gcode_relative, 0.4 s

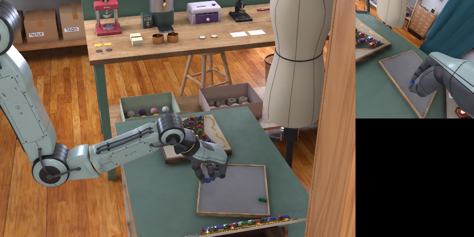R 603 -94 66, 3 12 -99, 100 -8 2, 3, tips 19 39 148, 21 70 150, 8 53 85, -13 49 75. Camera 53 -1232 993, 32 81 -49, 92 -39 -3

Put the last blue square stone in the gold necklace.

G91 G1 X41.3 Y104.4 Z17.4 A-0.1 B0.1 C21.7 S0.5
